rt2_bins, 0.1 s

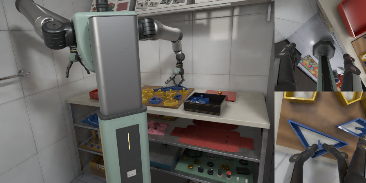R 451 -694 59, 4 11 -99, 38 92 12, 10, tips 0 -15 145, 23 101 131, 0 13 146, -23 99 133. L 469 120 261, 0 0 -100, 0 -100 0, 126, tips 0 76 145, 23 -74 147, 0 -74 147, -23 -74 147. Base. Camera -995 264 495, 89 -36 -27, -39 -92 -7

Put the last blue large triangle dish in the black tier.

0 128 128 135 128 128 128 255 128 128 128 128 128 128 128 128 128 128 127 129 128 128 128 128 128 128 0 128 128 128 128 128 128 128 128 128 128 128 128 128 128 128
